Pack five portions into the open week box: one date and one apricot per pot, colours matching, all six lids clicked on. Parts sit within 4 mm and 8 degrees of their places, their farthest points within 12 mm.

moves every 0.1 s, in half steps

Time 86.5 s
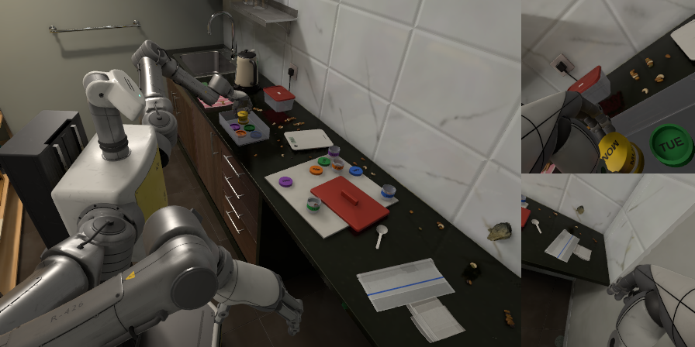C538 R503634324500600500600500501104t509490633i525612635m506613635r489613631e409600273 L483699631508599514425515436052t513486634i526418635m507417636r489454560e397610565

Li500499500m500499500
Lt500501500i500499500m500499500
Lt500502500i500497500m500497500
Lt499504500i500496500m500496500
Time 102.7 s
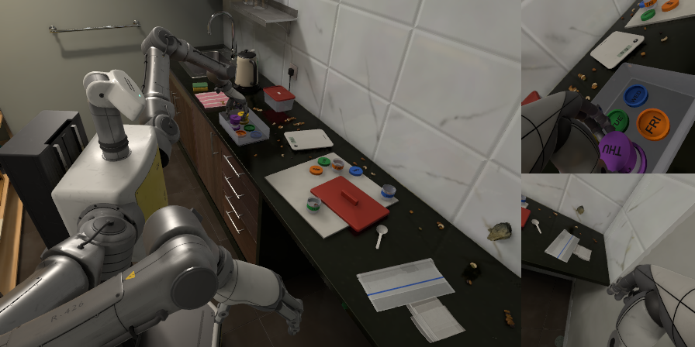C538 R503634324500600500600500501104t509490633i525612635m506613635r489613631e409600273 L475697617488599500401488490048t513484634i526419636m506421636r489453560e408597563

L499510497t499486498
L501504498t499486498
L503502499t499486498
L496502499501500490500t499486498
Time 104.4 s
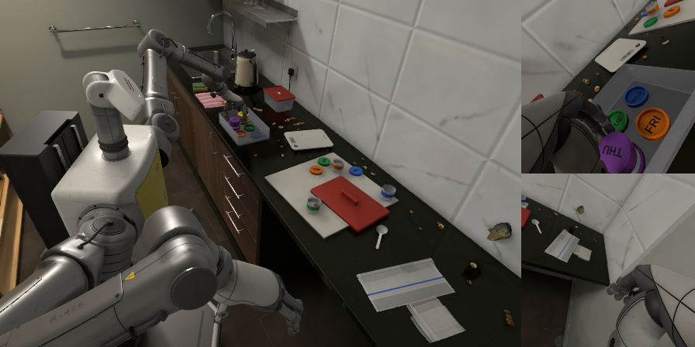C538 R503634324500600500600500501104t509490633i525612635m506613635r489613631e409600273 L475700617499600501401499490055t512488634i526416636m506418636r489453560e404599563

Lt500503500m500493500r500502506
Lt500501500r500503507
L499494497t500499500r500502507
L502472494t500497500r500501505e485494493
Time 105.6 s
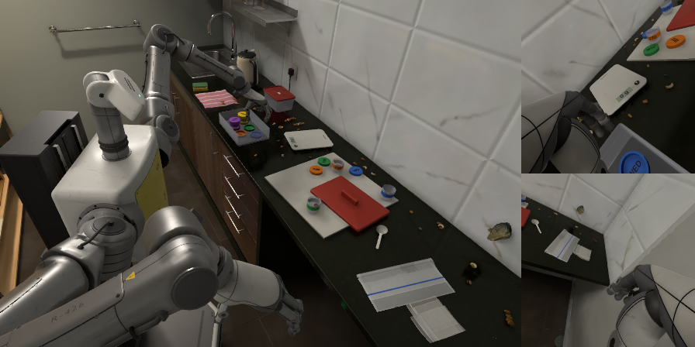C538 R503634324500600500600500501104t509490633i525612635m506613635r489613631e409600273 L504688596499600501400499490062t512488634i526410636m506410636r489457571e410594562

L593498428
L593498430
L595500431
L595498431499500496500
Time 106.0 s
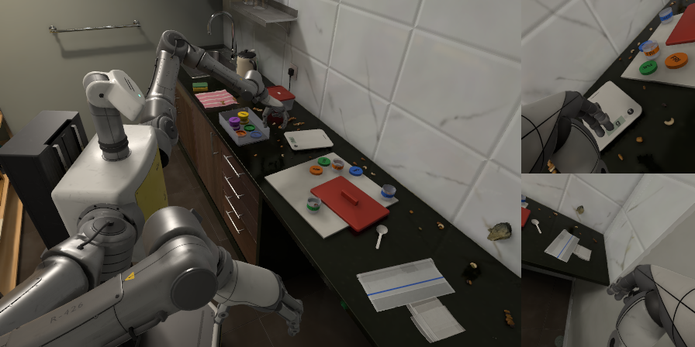C538 R503634324500600500600500501104t509490633i525612635m506613635r489613631e409600273 L524688582499600501400499490062t512488634i526410636m506410636r489457571e419600565

L595498431
L593496430
L593498430
L595496431501500496500
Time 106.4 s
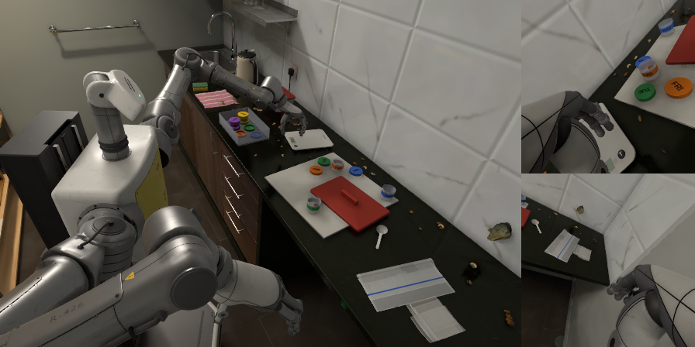C538 R503634324500600500600500501104t509490633i525612635m506613635r489613631e409600273 L544688568500600500400501490062t512488634i526410636m506410636r489457571e430617571

L595498431
L595498431
L593498430
L593502430
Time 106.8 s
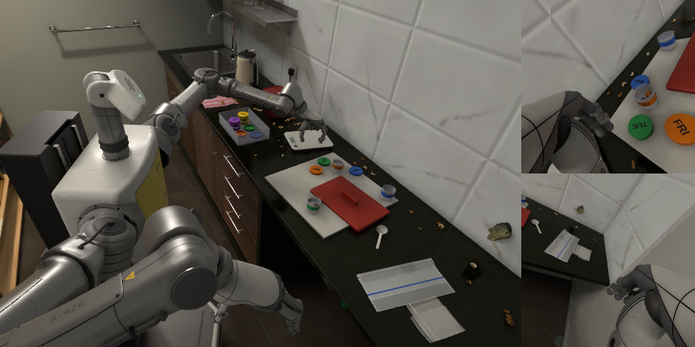C538 R503634324500600500600500501104t509490633i525612635m506613635r489613631e409600273 L564688554501600501400501490062t512488634i526410636m506410636r489457571e449635570

L590510434
L569524448
L542536467
L515528486
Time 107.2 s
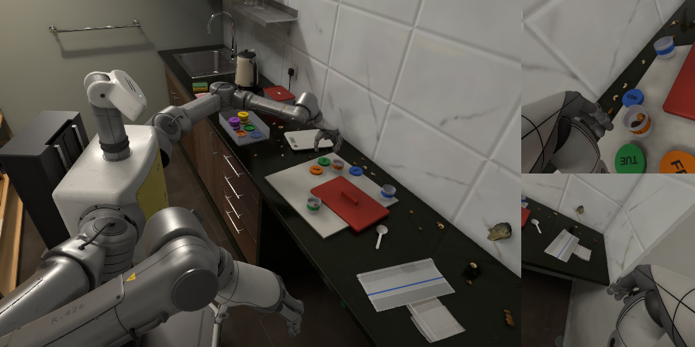C538 R503634324500600500600500501104t509490633i525612635m506613635r489613631e409600273 L578694545501600501400501490062t512488634i526410636m506410636r489457571e464646564

L503510497
hold
hold
hold
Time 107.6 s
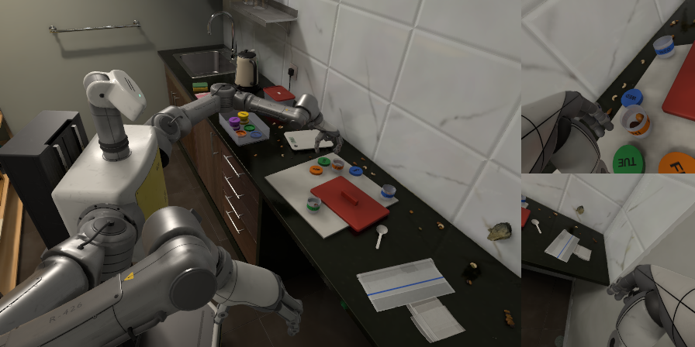C538 R503634324500600500600500501104t509490633i525612635m506613635r489613631e409600273 L578694545502600501400502490062t512488634i526410636m506410636r489457571e465647564

hold
L496498501
L495498503
hold
hold
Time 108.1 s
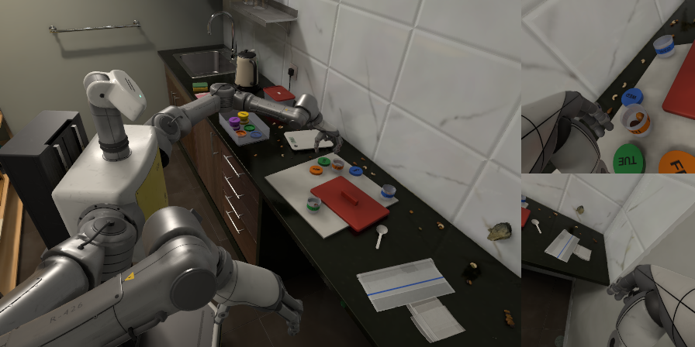C538 R503634324500600500600500501104t509490633i525612635m506613635r489613631e409600273 L577694545502600501400502490062t512488634i526410636m506410636r489457571e465647564

hold
L498520499499498497500
L498542499
L498552499e499522497
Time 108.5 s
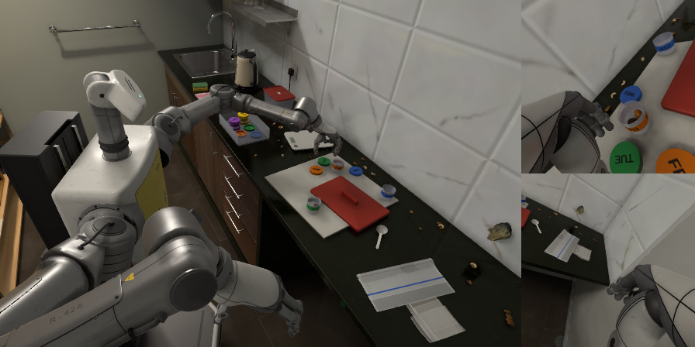C538 R503634324500600500600500501104t509490633i525612635m506613635r489613631e409600273 L577699545503600500401503490062t512488634i526410636m506410636r489457571e464649564

L498548499
L499536497
L498524499t500498500i500501500m500502500
L498512499t501495500i500505500m500505500
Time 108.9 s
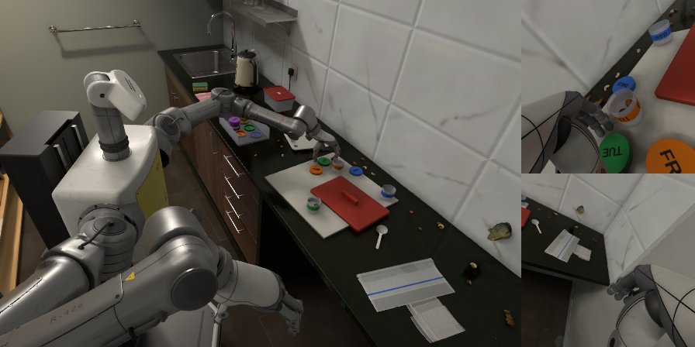C538 R503634324500600500600500501104t509490633i525612635m506613635r489613631e409600273 L578707545503600500401503490062t512488634i526410636m506410636r489457571e464652563

Lt501495500m500505500
L498504499t501493500i500505500m500505500
Lt501495500i500505500m500506500
Li500506500m500506500
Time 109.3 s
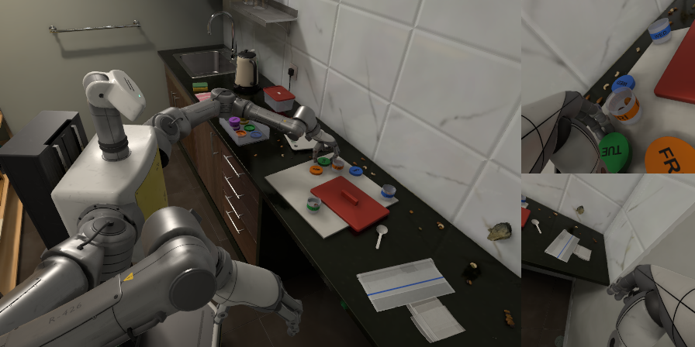C538 R503634324500600500600500501104t509490633i525612635m506613635r489613631e409600273 L577707545502600500401503490054t513486634i526417636m506417636r489457571e464653563

hold
Li499501499m500501499
Lt501490499i499502499m500502498r500499497
Lt501487499i499504499m500504498r500500497
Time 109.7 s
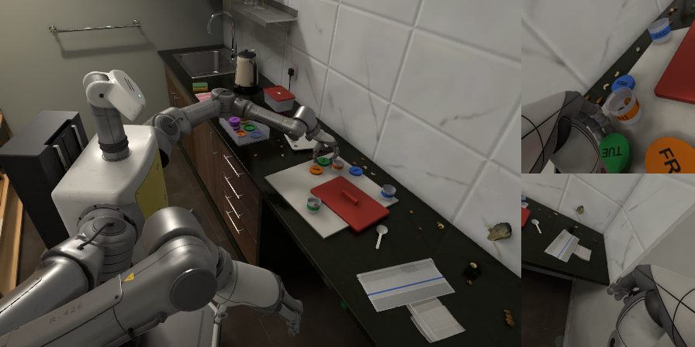C538 R503634324500600500600500501104t509490633i525612635m506613635r489613631e409600273 L577707545502600500401502490052t512487634i525419635m506419635r489456571e465653563

Lt501486499r500500497
Lt501487499i500505500m500505500r500500497
Lt501487499r500500497
Lt501486498i500506499m500505499r500500497
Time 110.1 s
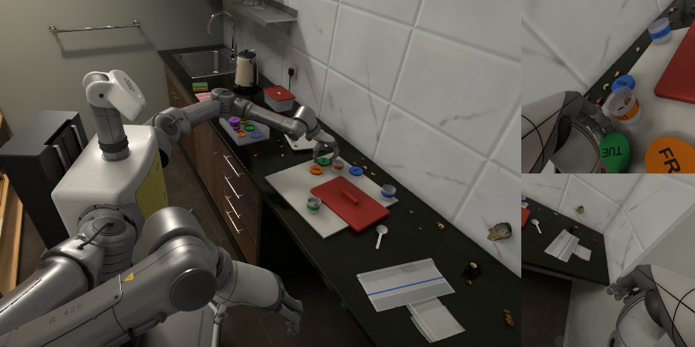C538 R503634324500600500600500501104t509490633i525612635m506613635r489613631e409600273 L577707545502600500401502490050t513486634i526419636m506420635r489456566e465653563

L500498500t501486499m500506499r500499497
L500474500498498499500t501486499r500499497
L498444499497496501500t501486499r500499497
L495410494499494504500t501486498m500506498r500499497
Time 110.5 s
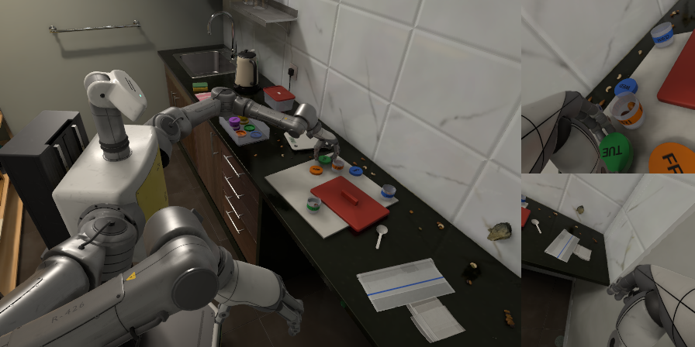C538 R503634324500600500600500501104t509490633i525612635m506613635r489613631e409600273 L578703545502600499401502488049t513485634i526419635m506419636r489455563e465650564

L493396481498492506500t501486498i499507499
L486416445498492508500t501487498r500499499
L475450413498492508500t500487499r500499499
L469478392499492510500t500487499e530494484
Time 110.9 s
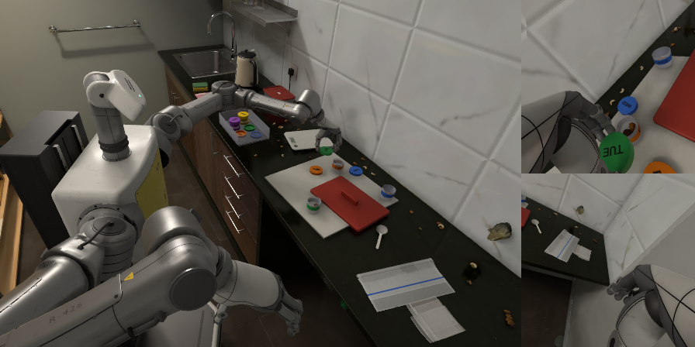C538 R503634324500600500600500501104t509490633i525612635m506613635r489613631e409600273 L575687535498600498402497483049t513485634i526419635m506420635r489454560e468644563

L468492387499490510500t500487499e536500480
L469498386497490510500t500486498
L469498386497492510500t500486498
L466500387497492510500t500487498
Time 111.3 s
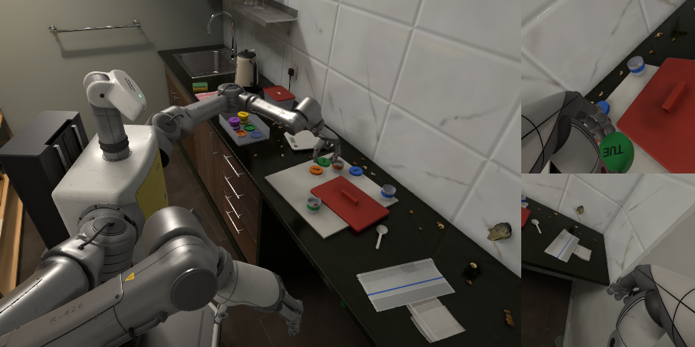C538 R503634324500600500600500501104t509490633i525612635m506613635r489613631e409600273 L569686512491600496403491476049t513485634i526419635m506420635r489454560e475645558

L468498387497492510500t500487499
L468498387497490510500t500487499
L468498387499490510500t500487499
L468506387500492508500t500486498
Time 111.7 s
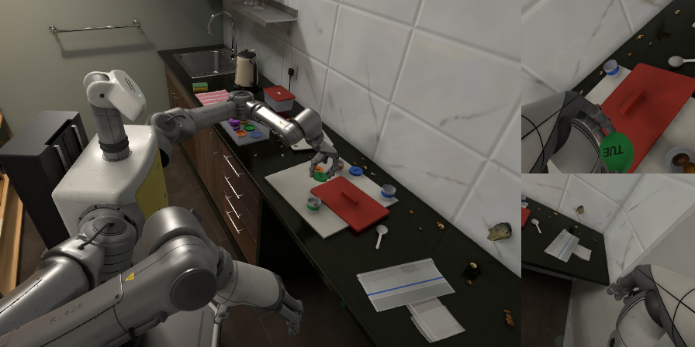C538 R503634324500600500600500501104t509490633i525612635m506613635r489613631e409600273 L562686489486599494406485469049t513485634i526419635m506420635r489454560e486648550

L470512394500492508500t500486498e558514441
L476524421498494508500t500487498m500505499
L485534453498496506500t500487498
L491526481t500487498
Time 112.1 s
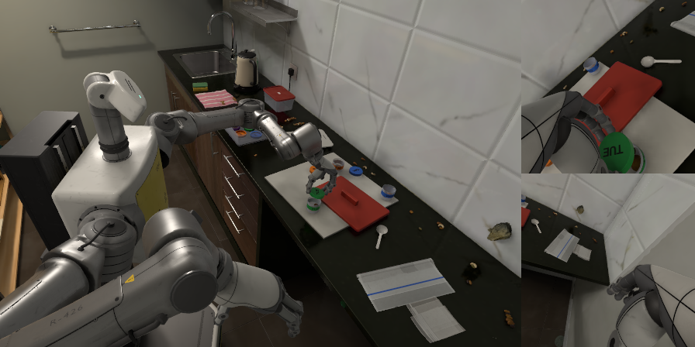C538 R503634324500600500600500501104t509490633i525612635m506613635r489613631e409600273 L558690471481598493408480465049t513485634i526419635m506420635r489454560e495652540

L497510497t500487499
Lt500487499
Lt500487499
Lt500487498
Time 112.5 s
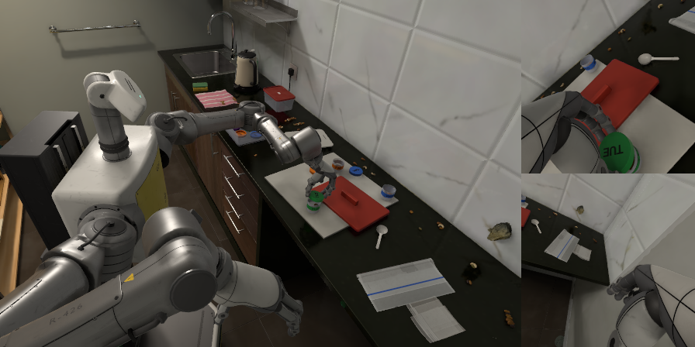C538 R503634324500600500600500501104t509490633i525612635m506613635r489613631e409600273 L558692471481598493409480465049t513485634i526419635m506420635r489454560e495653540

L499500504503502499500t500487498
L499502504507502498500t500487498
L499508504t500487499
L499512502t500487499
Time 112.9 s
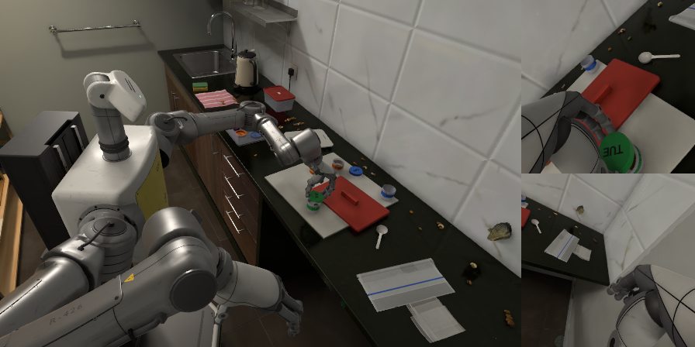C538 R503634324500600500600500501104t509490633i525612635m506613635r489613631e409600273 L558693471482598496408481465049t513485634i526419635m506420635r489454560e496653539

L499512502t500487499
L497510501t500487498
L494508500t500487498
L490506499501500498500t500487498
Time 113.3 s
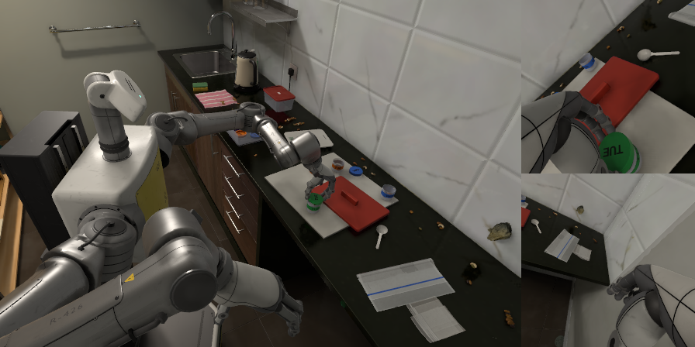C538 R503634324500600500600500501104t509490633i525612635m506613635r489613631e409600273 L557695471482598496408482465049t513485634i526419635m506420635r489454560e495655539

L490504499502500492500t500487499
L490502499504500487500t500487499
L490502499505500483500t500487499
L490502499506500481500t500487498
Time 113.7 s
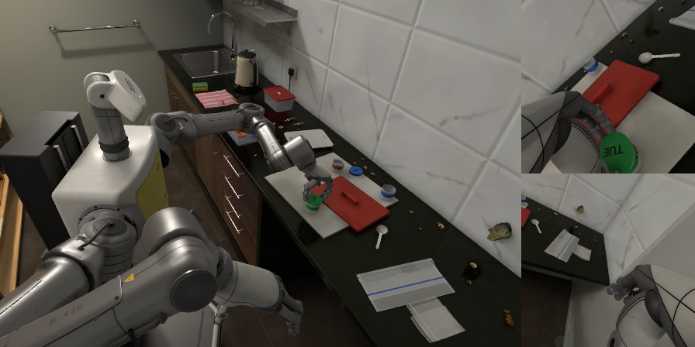C538 R503634324500600500600500501104t509490633i525612635m506613635r489613631e409600273 L556696471491600499407492465049t513485634i526419635m506420635r489454560e494656540

L492504500508500481500t500487498
L492508498507500483500t500487498
L494506498504500489500t500487498
Lt500487499
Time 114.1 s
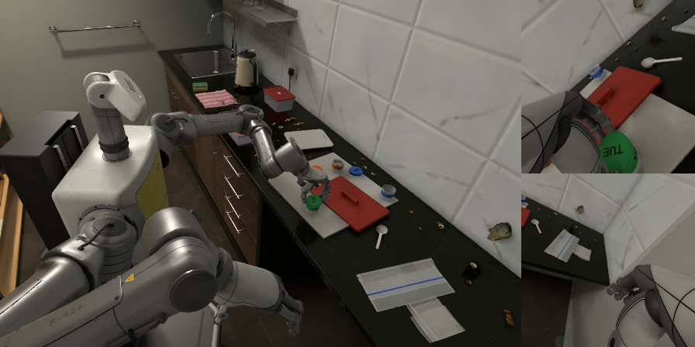C538 R503634324500600500600500501104t509490633i525612635m506613635r489613631e409600273 L555698470501600503406502465049t513485634i526419635m506420635r489454560e493659540

Lt500487499
Lt500487499
Lt500484498i499508499m500506499
L499500502t501477496i498512498m500510497r500500501
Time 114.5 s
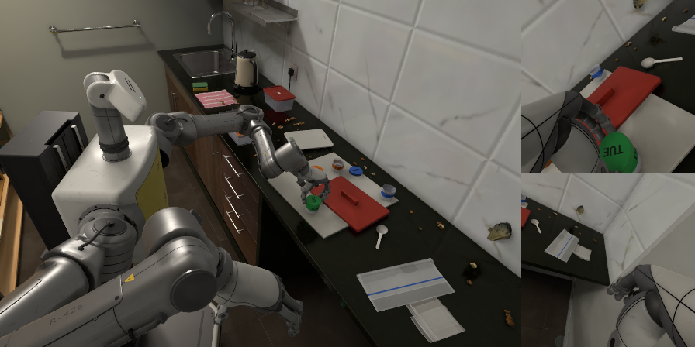C538 R503634324500600500600500501104t509490633i525612635m506613635r489613631e409600273 L555697470501600503406502465049t513484634i526419635m506420636r489454560e493659541

L499502502t500483497i499509498m500507498
Lt500494500i500503500m500502500r499500500
L497500501t500501500i500499500m500499500r500500499
Lt500501500m500499500
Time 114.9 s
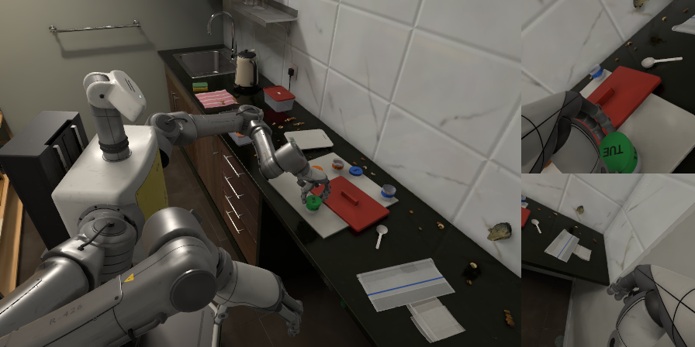C538 R503634324500600500600500501104t509490633i525612635m506613635r489613631e409600273 L556698470501600503406502465052t513486634i526418635m506419636r489454560e493659541

Lt500501500i500499500m500499500
Lt500501500i500499500m500499500
Lt500502500i500498500m500497500
Lt500502500i500498500
Lt501497500i499503500m500502500r500503512
Lt501494500i499505500m500505500
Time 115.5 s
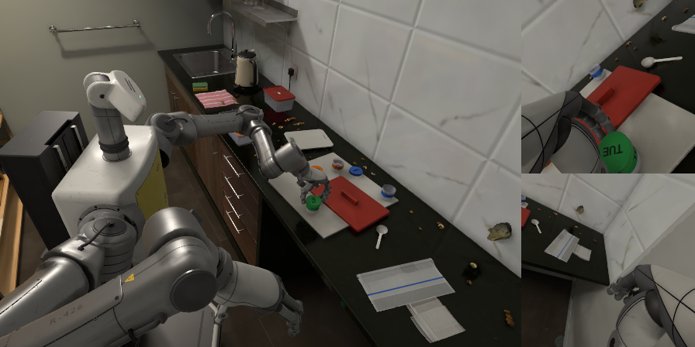C538 R503634324500600500600500501104t509490633i525612635m506613635r489613631e409600273 L556698471501600503406502465053t513486634i526417636m506417636r489456566e493659541

Lt501494500
Li500502500m500501500
Lt501486498i499506499m500505498r500499498
Lt502478497i499510498m500509497r500500497
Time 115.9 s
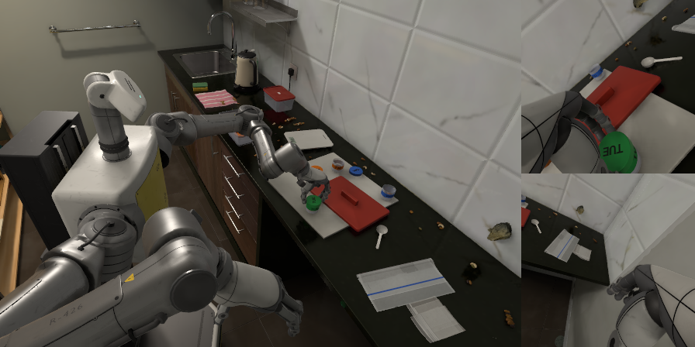C538 R503634324500600500600500501104t509490633i525612635m506613635r489613631e409600273 L556698471501600503406502465049t513484634i526418636m506419635r489456570e493659541

Lt502476496i499512498m500510497r500500497
L497504501t502475496i499514498m500512497r500500497
L497510501t501476496r500500497
L499514502t501476495r500500497
